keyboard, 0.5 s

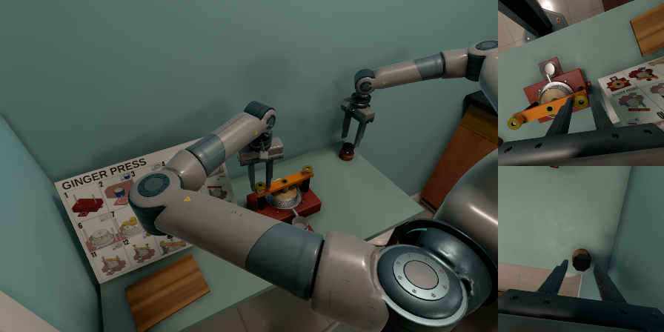R 389 747 942, 0 100 0, -44 0 90, 63. L 8 674 632, 0 100 0, -97 0 -24, 40. Base. Camera 841, -3 68 73, 100 4 0

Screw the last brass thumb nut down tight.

L> a1 q57
